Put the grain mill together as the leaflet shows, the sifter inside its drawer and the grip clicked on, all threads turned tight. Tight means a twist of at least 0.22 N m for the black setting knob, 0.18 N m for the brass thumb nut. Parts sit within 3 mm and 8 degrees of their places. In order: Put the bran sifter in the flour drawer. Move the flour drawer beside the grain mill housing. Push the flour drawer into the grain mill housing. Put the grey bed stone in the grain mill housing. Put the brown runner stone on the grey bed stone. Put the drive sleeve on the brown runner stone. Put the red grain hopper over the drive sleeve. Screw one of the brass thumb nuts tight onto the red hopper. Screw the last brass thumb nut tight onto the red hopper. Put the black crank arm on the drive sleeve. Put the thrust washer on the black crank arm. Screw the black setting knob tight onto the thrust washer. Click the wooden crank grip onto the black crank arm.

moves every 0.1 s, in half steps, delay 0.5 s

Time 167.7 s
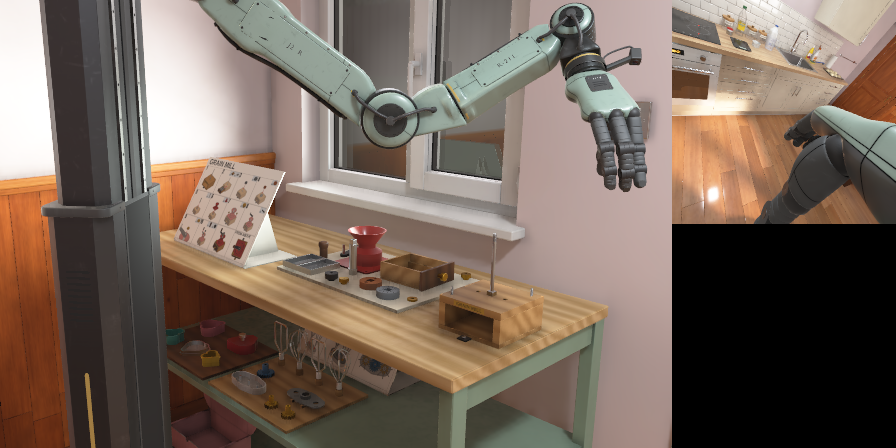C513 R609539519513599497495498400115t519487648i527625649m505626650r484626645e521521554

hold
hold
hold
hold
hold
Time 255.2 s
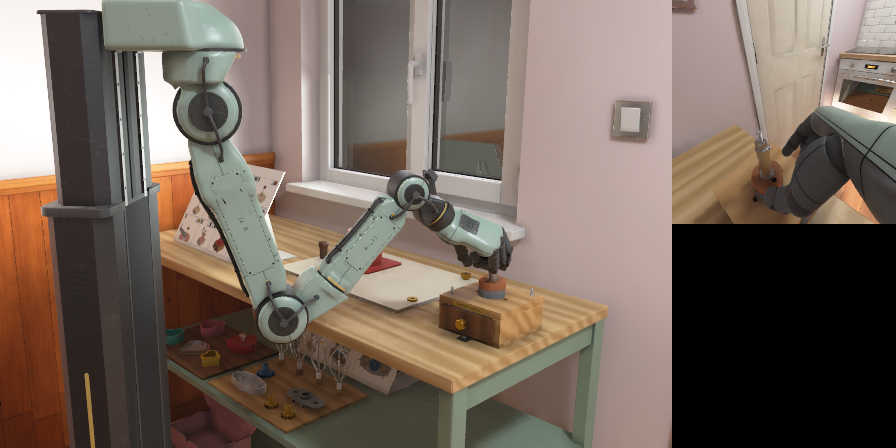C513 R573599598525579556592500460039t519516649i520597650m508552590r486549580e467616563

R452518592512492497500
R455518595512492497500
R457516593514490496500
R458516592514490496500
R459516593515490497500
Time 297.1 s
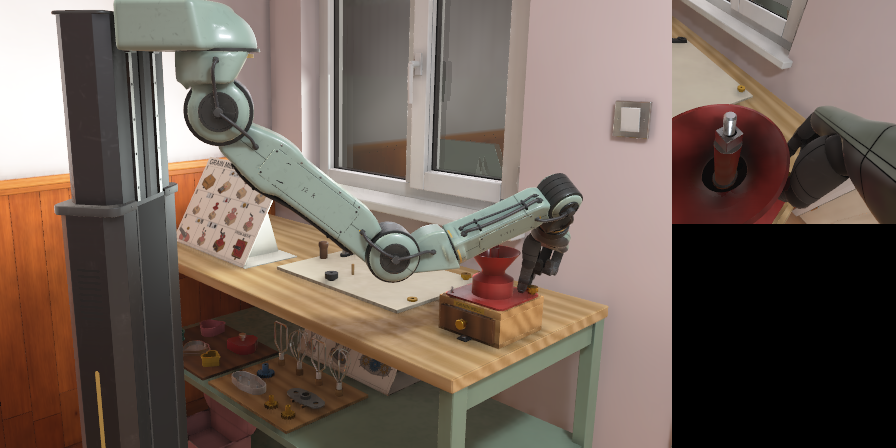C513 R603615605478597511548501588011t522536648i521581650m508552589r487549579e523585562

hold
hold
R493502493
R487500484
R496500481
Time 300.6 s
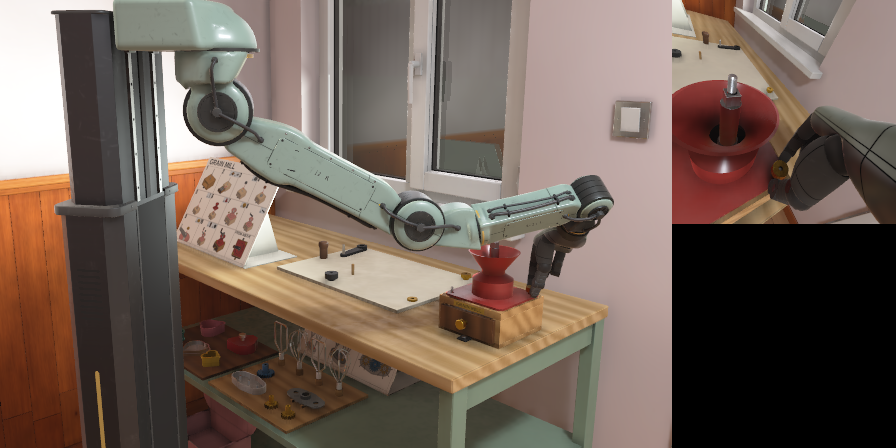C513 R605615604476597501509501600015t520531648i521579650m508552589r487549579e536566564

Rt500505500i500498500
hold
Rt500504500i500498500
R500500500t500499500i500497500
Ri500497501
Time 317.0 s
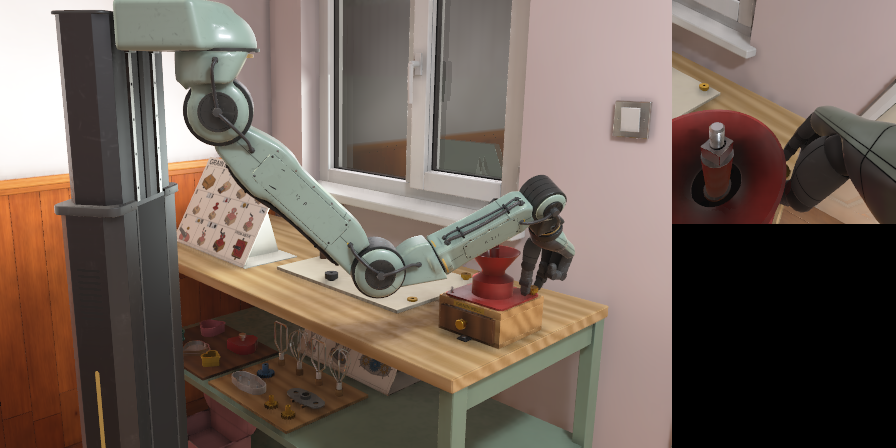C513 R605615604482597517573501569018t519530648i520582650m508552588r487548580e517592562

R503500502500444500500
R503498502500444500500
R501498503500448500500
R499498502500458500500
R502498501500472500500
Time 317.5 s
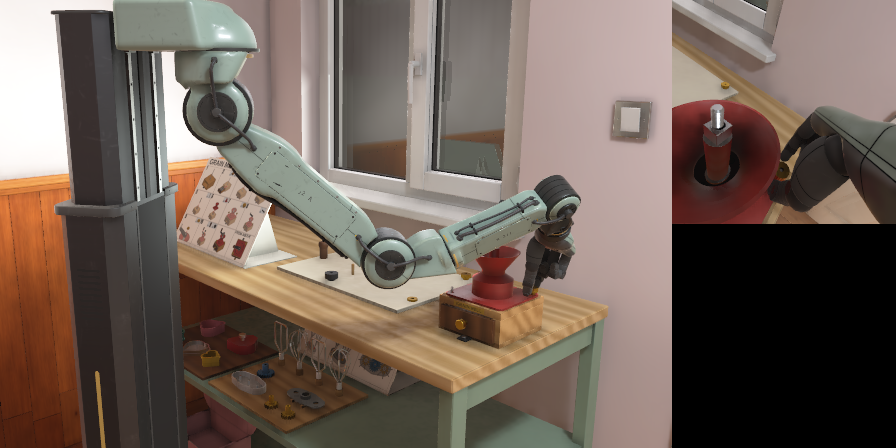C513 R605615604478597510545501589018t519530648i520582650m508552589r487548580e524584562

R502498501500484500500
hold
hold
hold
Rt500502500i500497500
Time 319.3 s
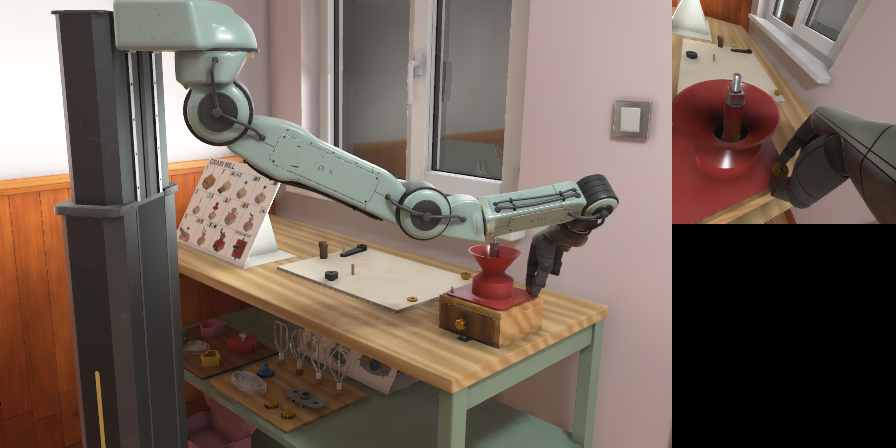C513 R605615605475597500506501600009t520535648i521575650m508553588r487548578e537565564

R499500497500510500500
R499500497500526500500m500500496r500501497
R499500497498540499500
R498500496500550500500m500501497r500501497
R498500496500554500500
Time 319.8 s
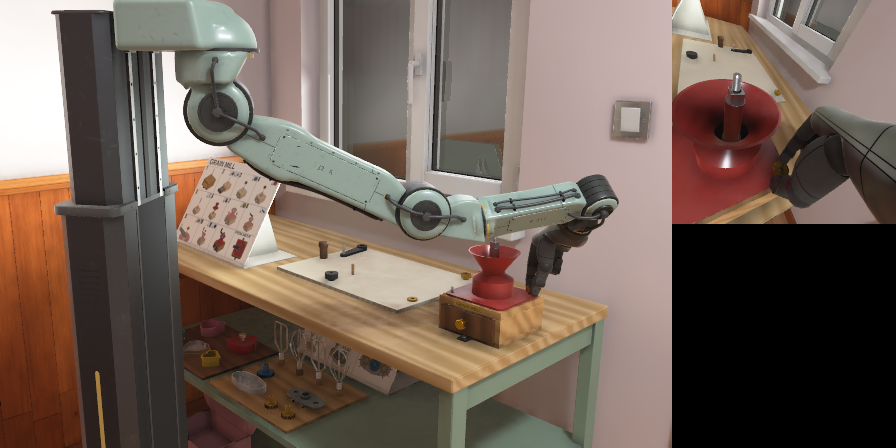C513 R605615604475597501506501600007t519537648i521574650m508553582r487548573e537565564

R499500497500558500500t511532488r500502499
R499500497500564500500
R502500497501556498500t513532488m500500499
R505500496501530498500
Rt515532488r500500499
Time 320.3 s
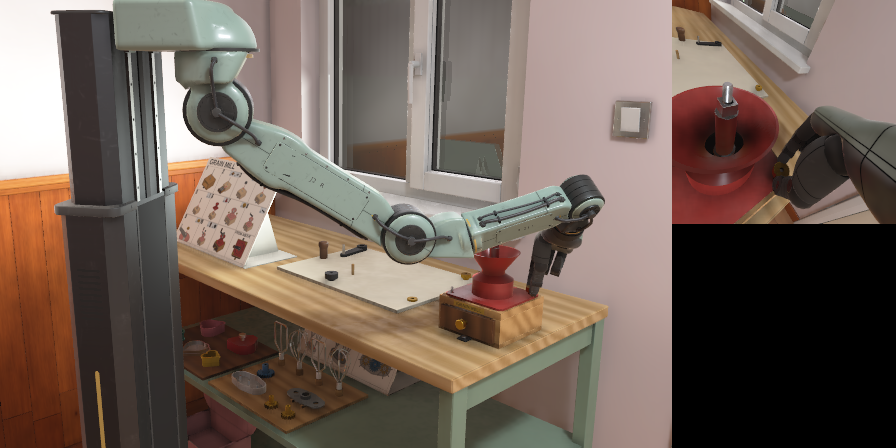C513 R604615604477597509543501590007t513538647i522574650m508554577r487550568e526582562

hold
hold
Rt509519495i502482494
Rt500502500i500498500r500500501
R501500498t500499500i500501500
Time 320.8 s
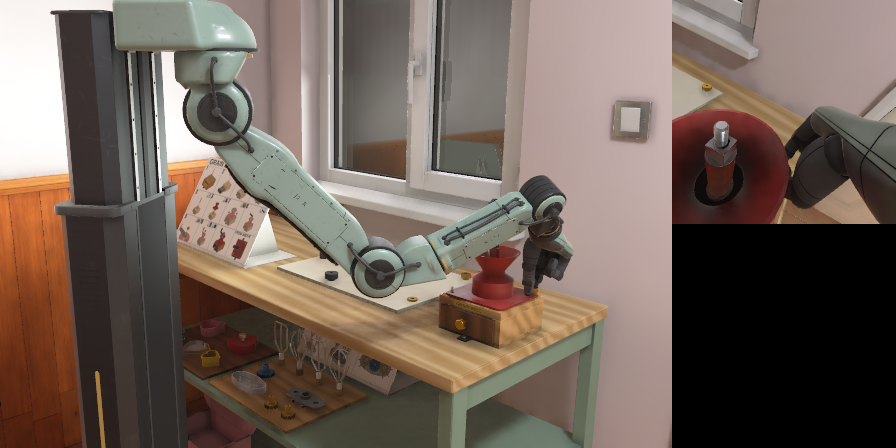C513 R604615605482597517572501569007t513537647i523573650m508554576r487552568e517592562

hold
Rt501500499i500500499
Rt500499500
Rt500496500i499503500
Rt504492501i498508500m500499506r500498505
Rt505494501i497510500m500499507r500497508
Rt505498501i498505500m500500507r500497508
Rm500500507r500499506
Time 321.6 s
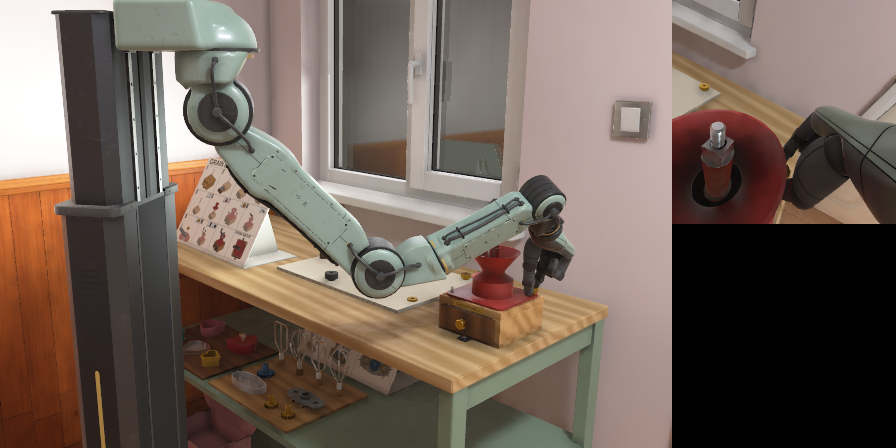C513 R605615604483597517572501569011t513534647i523576650m508554575r487552568e517592562

Rm500500506r500500504
Ri500499500m500499504
Rm500500502
Rm500500502
hold
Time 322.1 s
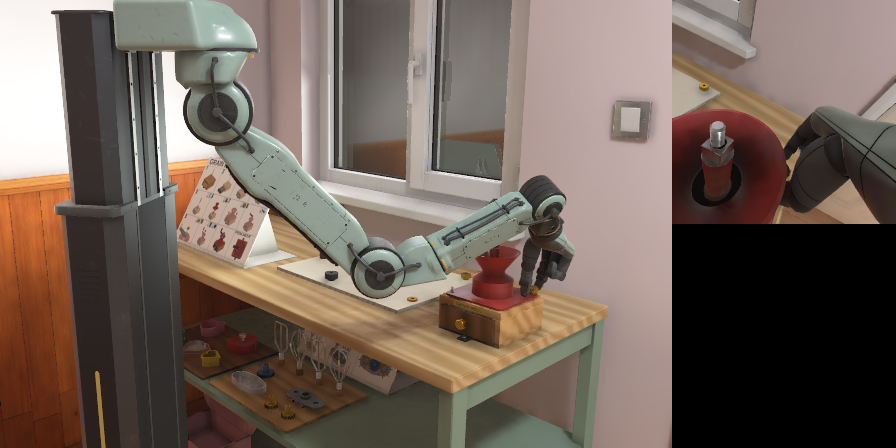C513 R605615604483597517573501569021t518528649i520585650m508553584r487548577e517592562

Rt501500500
R507492493500498500500
R519474482500494500500
R532452473499494502500
R536430471499494502500
R530414477
R515406488500498500500
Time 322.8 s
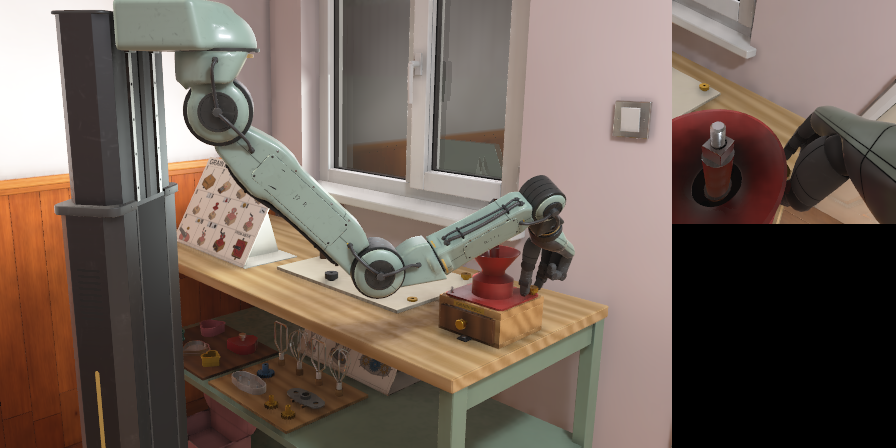C513 R605614604482597517572501569020t519529649i520584650m508552590r487548579e517591562

R501400498
R493398503
R489404505
R491414506500500500500
R494436506
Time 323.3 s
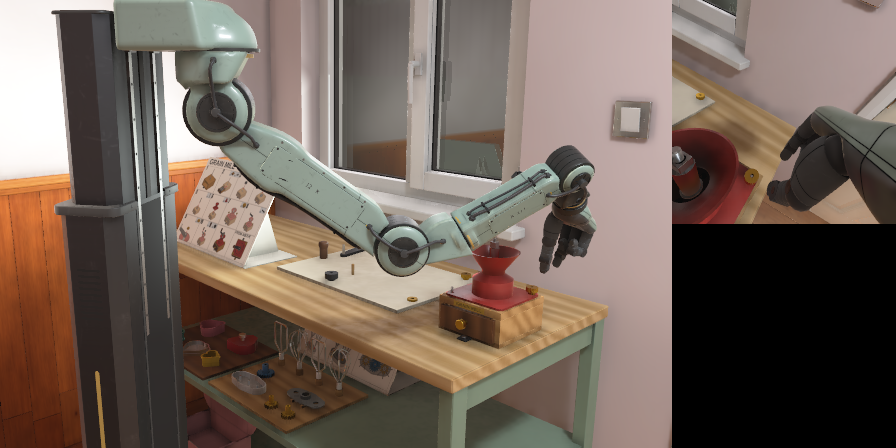C513 R613595598481597516569502572020t520529649i520584650m508552590r487548579e529578559

R498470503
R500494500
hold
hold
B499500500
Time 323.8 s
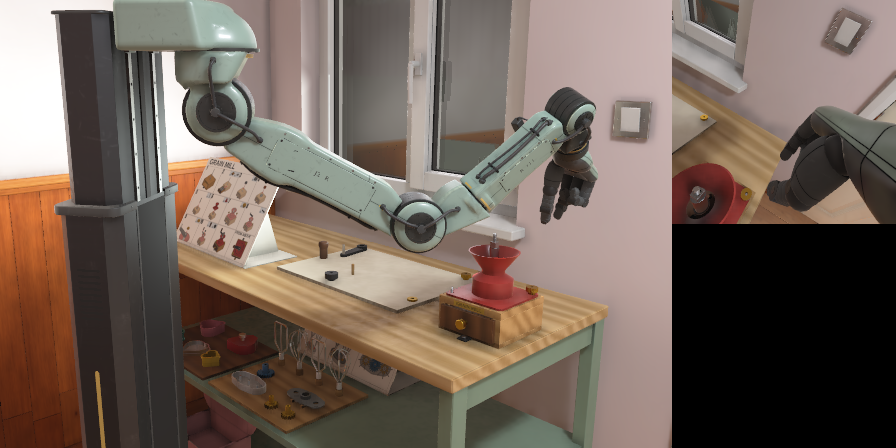C513 R611571599482597516569501572020t520529649i520584650m508552590r487548579e536568560

B495500500
B489500501
B482500502
B476500503
B471500504
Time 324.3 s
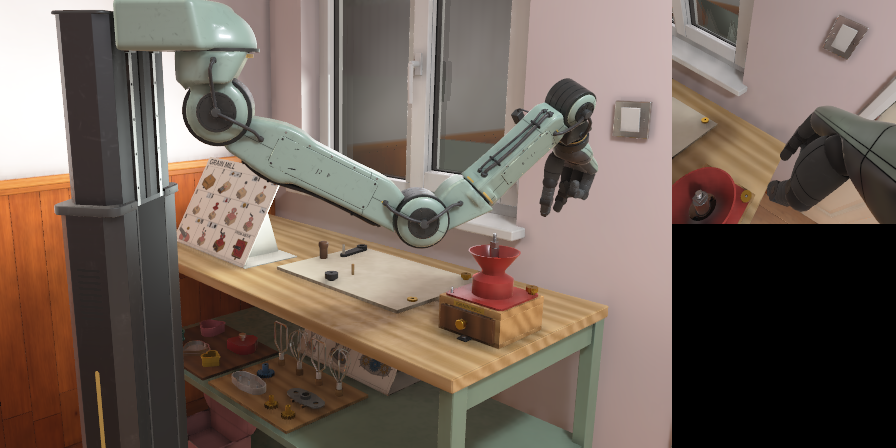C513 R611570599481597516569501572020t520529649i520584650m508552590r487548579e536567560

B465500505
B460500505
B455500505
B451499505
B447499505
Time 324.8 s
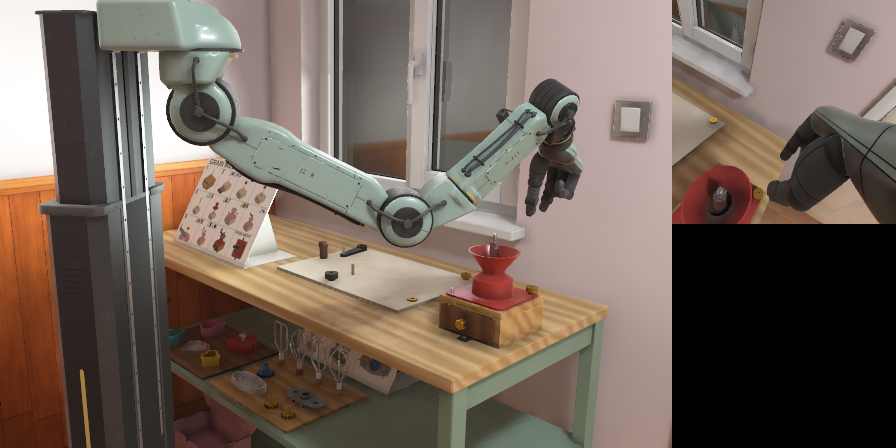C513 R600570601481597516569501573020t520529649i520584650m508552590r487548579e525567562

B444500503
B441500502
B439500504
B437499505
B436499505
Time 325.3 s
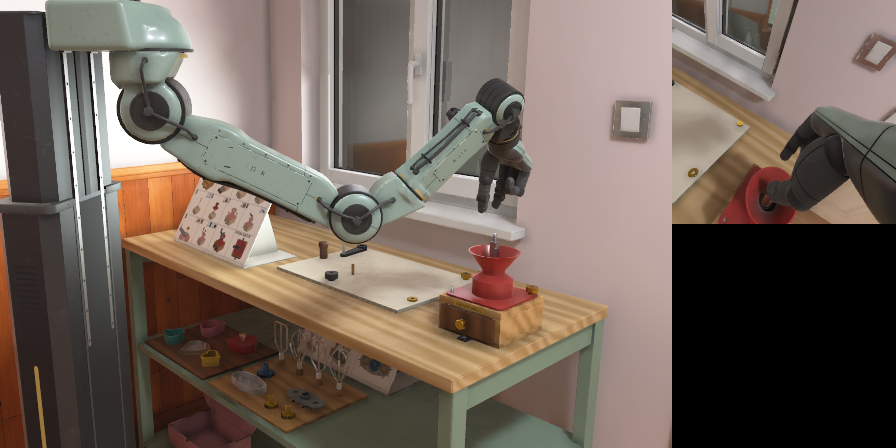C513 R574570610481597516567501574020t520529649i520584650m508552590r487548579e500567569

B436500504
B436500503
B437499505
B439499505
B441500503
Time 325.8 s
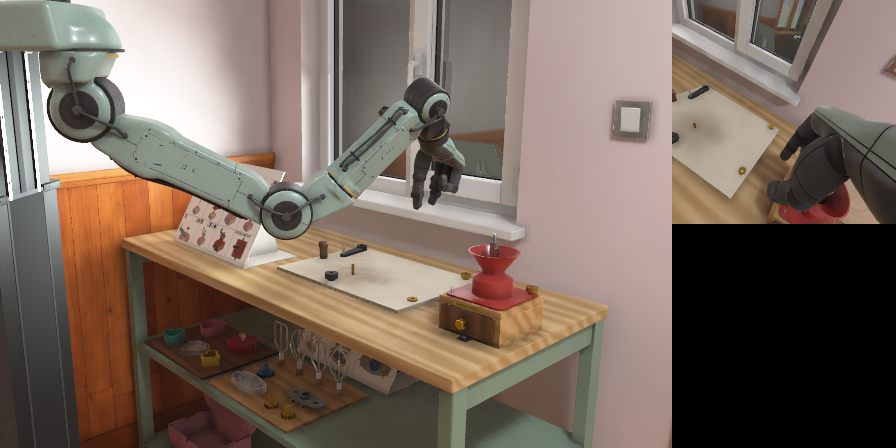C513 R540570619481597515566501575020t520529649i520584650m508552590r487548579e466567577

B443500502
B446500504
B451500504
B455500504
B459500503
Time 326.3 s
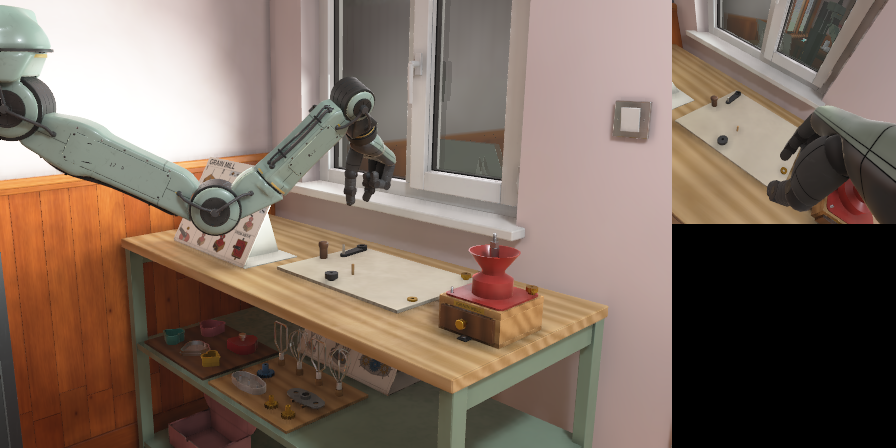C513 R505570627481597515565501576020t520529649i520584650m508552590r487548579e432567584

B464500503
B470500503
B476500502
B481500501
B487500501
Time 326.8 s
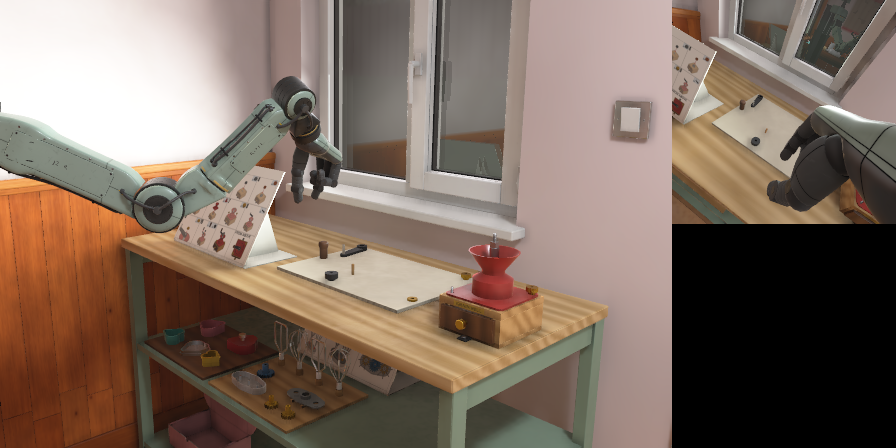C513 R477570633480597515564501577020t520529649i520584650m508552590r487548579e406567589

B494500500
B501500501
B508500507
B516500515
B524500523
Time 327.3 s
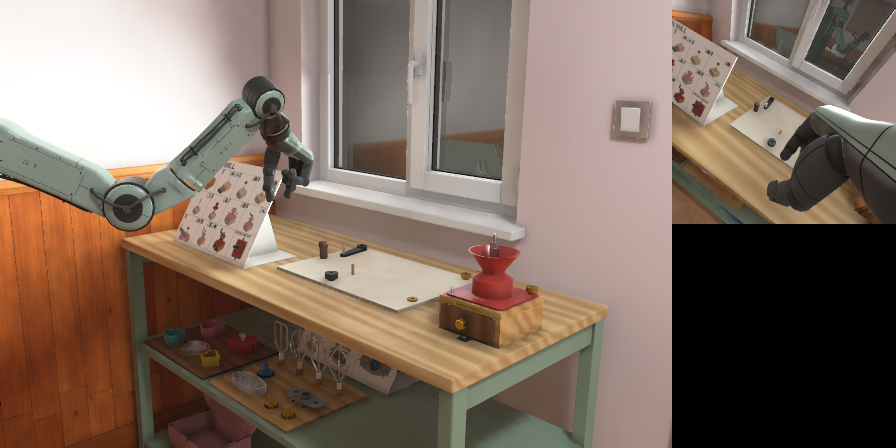C513 R465570636480597515563501577020t520529649i520584650m508552590r487548579e393567591

R502502504 B531501530
B538501538
B544501542
B549502548
B554502554
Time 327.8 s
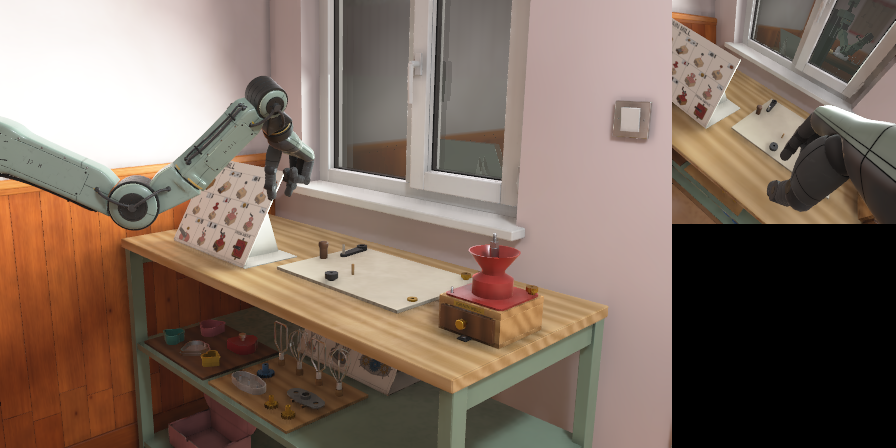C513 R468570643480597514560501580020t520529649i520584650m508552590r487548579e399567595

R500502503 B557503557
B560503560
R498500504 B562503561
B562503561
B561504561
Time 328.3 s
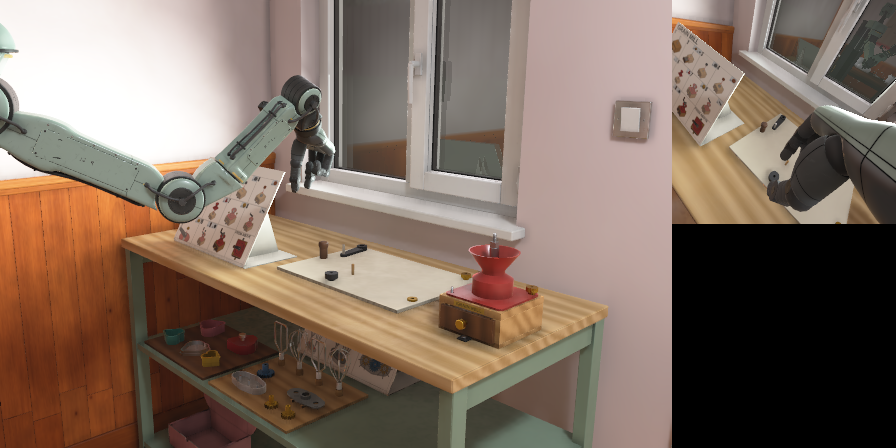C513 R481570676477597510544501590020t520529649i520584650m508552590r487548579e420567614

B560503559
B558503556
B554503554
B549503549
B544502542
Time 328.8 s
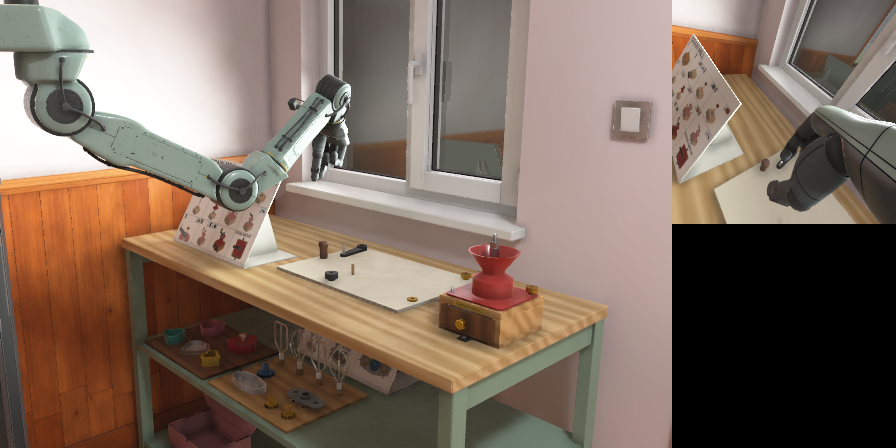C513 R487570716476597504523501597020t520529649i520584650m508552590r487548579e442567645

R499498498 B538502536
B531501530
B524501523
R499498496 B517501516
B509501509
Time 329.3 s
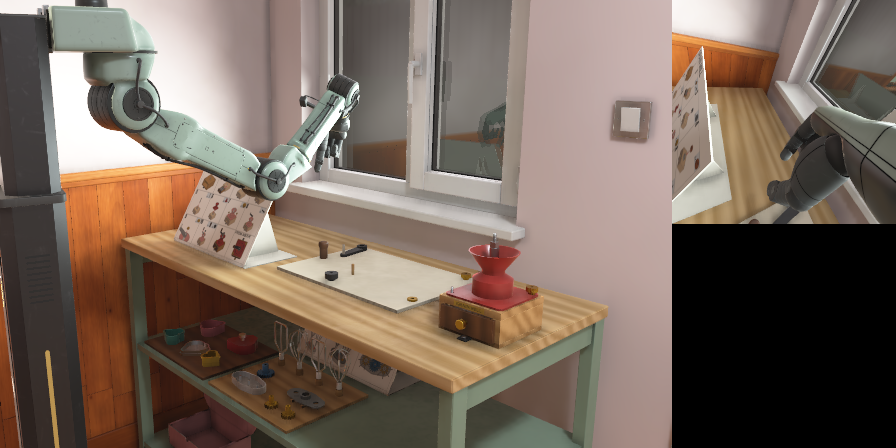C513 R485570753475597499503502600020t520529649i520584650m508552590r487548579e455567674

R499498496
hold
hold
hold
hold
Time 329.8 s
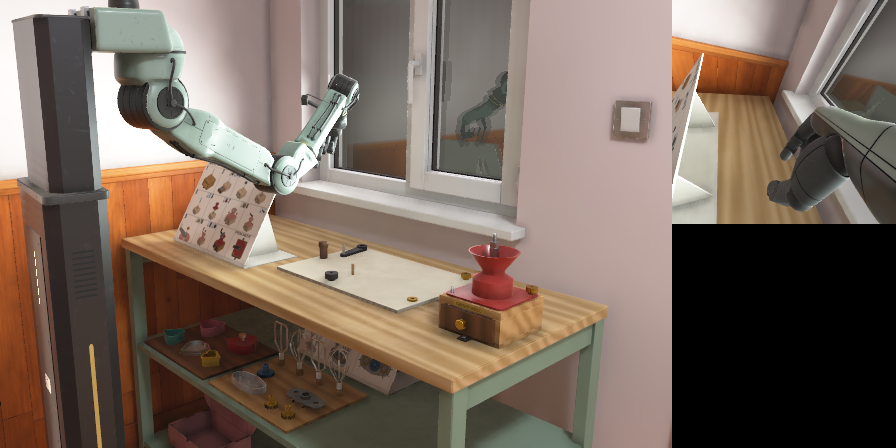C513 R483570768475597497495502600020t520529649i520584650m508552590r487548579e459567686

B500500500 E493500
E472500
E441500
E408500
E380500
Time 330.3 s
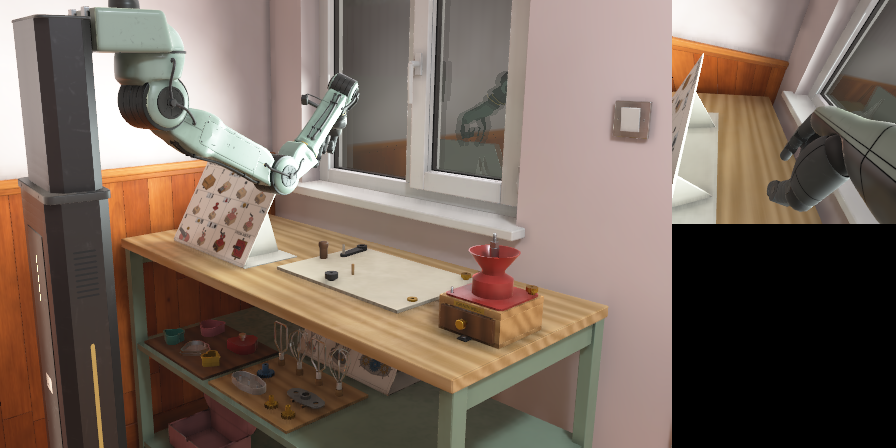C513 R483570767476597498495501600020t520529649i520584650m508552590r487548579e459567686

E362500
E356500
E362500
E380500
E409500
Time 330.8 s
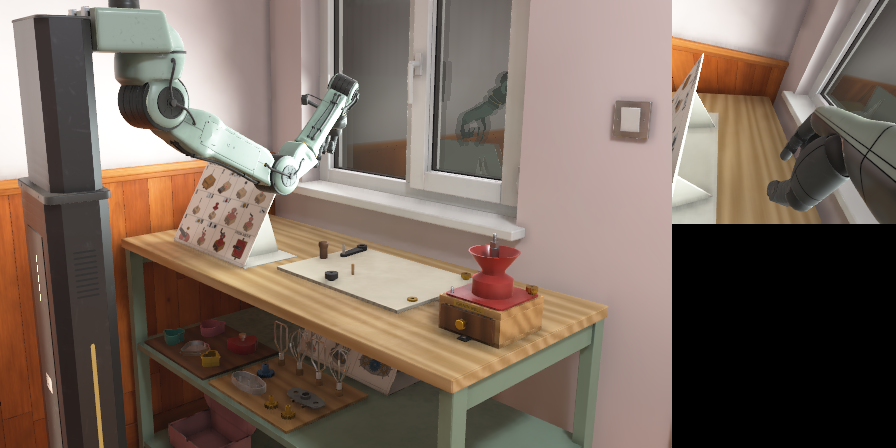C513 R483570767476597498495501600020t520529649i520584650m508552590r487548579e459567686

E444500
hold
hold
hold
hold
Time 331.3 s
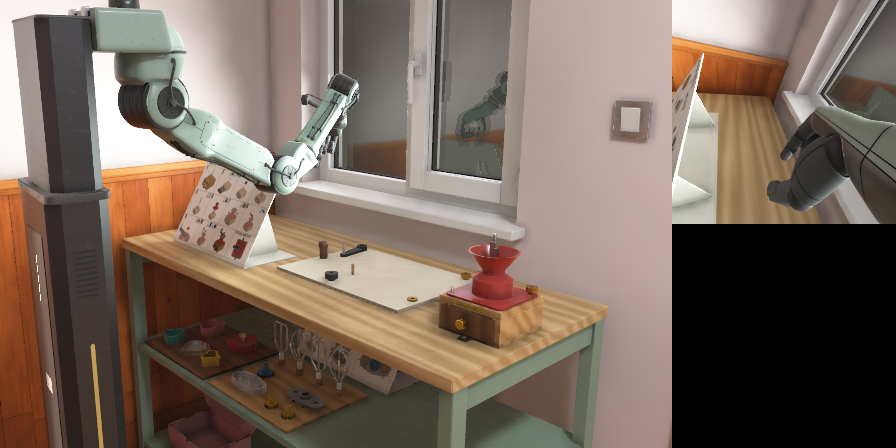C513 R483570767476597498495501600020t520529649i520584650m508552590r487548579e459567686

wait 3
R500508500e500508500
R500524500e500524500
R500540500e500540500
R500548500e499546498
R500550500e499546498
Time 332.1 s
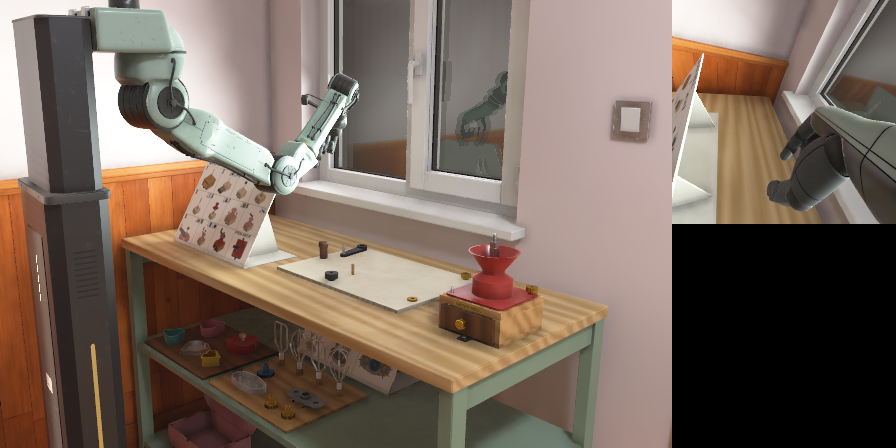C513 R483570767476597498495501600020t520529649i520584650m508552590r487548579e459567686

R500544500e500542500
R500536500e502538500
R500522500e503528503
hold
hold
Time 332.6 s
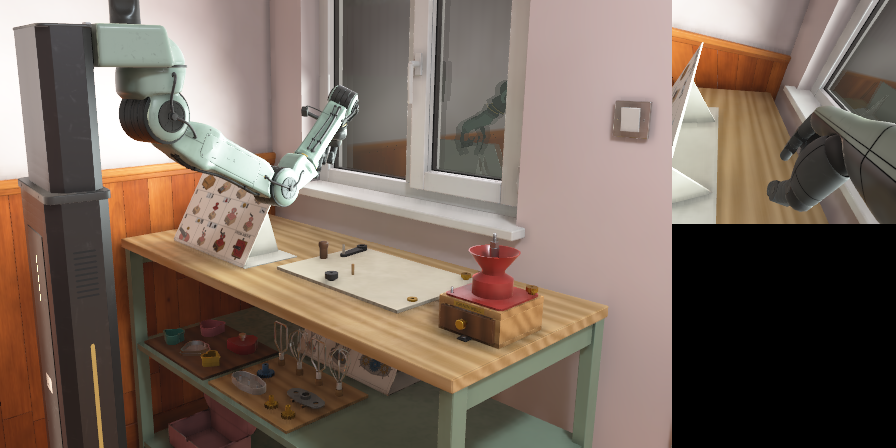C513 R483582767475597497495501600020t520529649i520584650m508552590r487548579e459578686

hold
hold
hold
R516508485502510500500t500498500i500502500
R530512470504522501500t500494500i499505500
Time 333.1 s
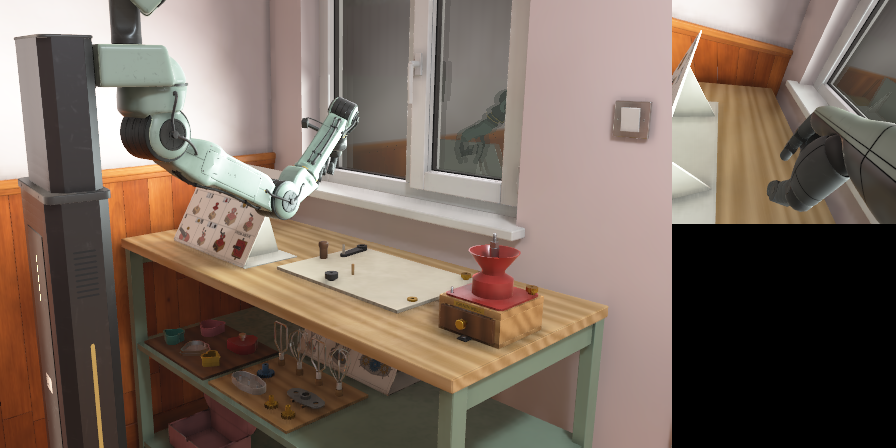C513 R483586767476597498495501600020t520529649i520584650m508552590r487548579e459583686

R541516459508528502500
R549520452507534504500
R551522451507536504500
R551522451508536502500
R549522450507536504500
